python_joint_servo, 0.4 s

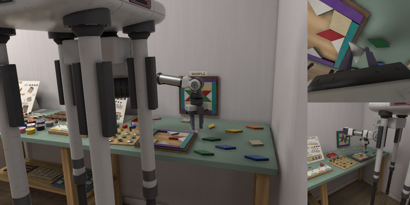R joints -27 92 98 121 92 82 45, 585 -230 82, -1 -1 -100, 66 -75 0, 37. Torso joints 670. Base. Camera -609 -487 479, 90 37 -21, 37 -93 -4
arm.servo_j([-0.463, 1.606, 1.714, 2.107, 1.607, 1.423, 0.777])
arm.gripper.move(0.037)
torso.move(0.670)
base.move(0.000, 0.000, 0.000)

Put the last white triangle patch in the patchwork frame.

arm.servo_j([-0.761, 1.645, 1.740, 2.291, 1.619, 1.388, 1.243])
arm.gripper.move(0.032)
